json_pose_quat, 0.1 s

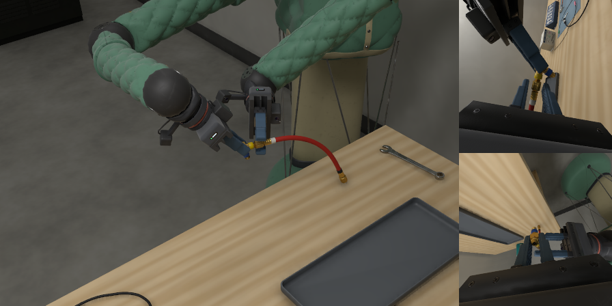R 805 -374 993, -18 63 -76, -96 -27 0, 15. L 792 -332 988, 99 -7 -10, -11 -3 -99, 27. Camera 1721 -398 1663, -80 0 -60, 4 100 -5
{"right": {"position": [0.805, -0.374, 0.993], "rotation": [0.209, -0.748, 0.565, 0.278], "gripper": 0.015}, "left": {"position": [0.792, -0.332, 0.988], "rotation": [0.449, -0.517, 0.533, -0.496], "gripper": 0.027}}

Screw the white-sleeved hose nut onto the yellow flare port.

{"right": {"rotation": [0.210, -0.748, 0.566, 0.278], "gripper": 0.000}, "left": {"rotation": [0.447, -0.518, 0.534, -0.496]}}
